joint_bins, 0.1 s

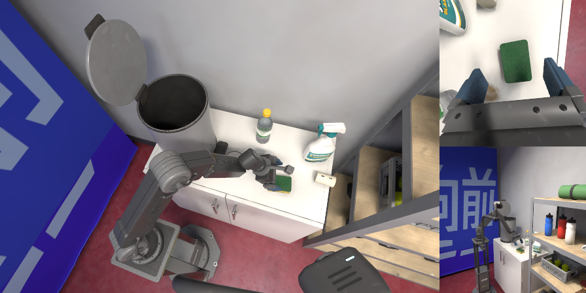R joints 37 38 111 -83 22 -60, 382 -377 105, 13 -57 -81, -98 -18 -3, 93. Camera 43 -334 973, 41 21 -89, 32 -94 -8

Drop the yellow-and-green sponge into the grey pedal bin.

128 131 126 129 129 128 251
